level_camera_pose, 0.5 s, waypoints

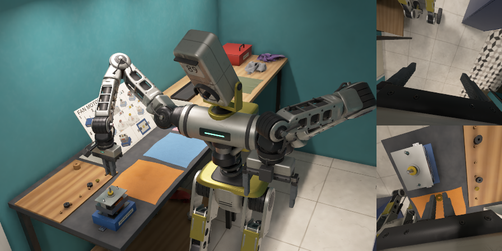R -358 819 1178, 0 100 0, -88 -1 48, 17. L 171 635 763, 0 100 0, 89 0 -46, 110. Base. Camera 970, -3 47 88, 100 7 0
R411705544500600500412499548017 L543659441500600500589500454110 B500500500

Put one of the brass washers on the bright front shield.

R417706533500600500412500548014
